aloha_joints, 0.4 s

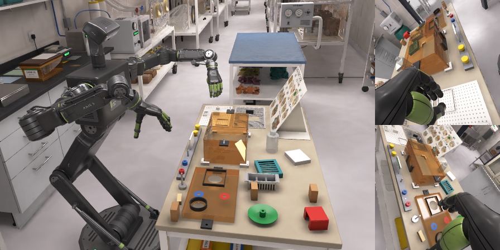R joints 121 79 -98 108 115 -74 -17, 412 -308 1111, -1 0 -100, 65 76 0, 96, tips 15 -12 123, 21 106 124, 4 106 125, -13 107 122, -28 104 102. L joints 80 81 -78 84 121 -76 -64, 433 435 976, -1 -1 -100, -44 90 0, 10, tips 16 -36 122, 21 -60 124, 4 -63 124, -12 -66 122, -27 -68 109. Torso joints 407. Base. Camera 924 -1300 1665, -31 84 -44, 94 33 -5
[1.403, 1.415, -1.353, 1.465, 2.120, -1.325, -1.125, 0.11, 0.016, -0.036, 0.122, 0.021, -0.060, 0.124, 0.004, -0.063, 0.124, -0.012, -0.066, 0.122, -0.027, -0.068, 0.109, 2.120, 1.370, -1.716, 1.893, 2.003, -1.294, -0.305, 1.00, 0.015, -0.012, 0.123, 0.021, 0.106, 0.124, 0.004, 0.106, 0.125, -0.013, 0.107, 0.122, -0.028, 0.104, 0.102, 0.407, 0.000, 0.000, 0.000]

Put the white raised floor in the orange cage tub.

[1.327, 1.270, -1.467, 1.081, 2.218, -1.467, -1.667, 0.22, 0.015, -0.028, 0.125, 0.021, -0.065, 0.125, 0.004, -0.065, 0.125, -0.012, -0.066, 0.122, -0.027, -0.068, 0.109, 2.120, 1.370, -1.716, 1.893, 2.003, -1.294, -0.305, 1.00, 0.015, -0.012, 0.123, 0.021, 0.106, 0.124, 0.004, 0.106, 0.125, -0.013, 0.107, 0.122, -0.028, 0.104, 0.102, 0.407, 0.000, 0.000, 0.000]
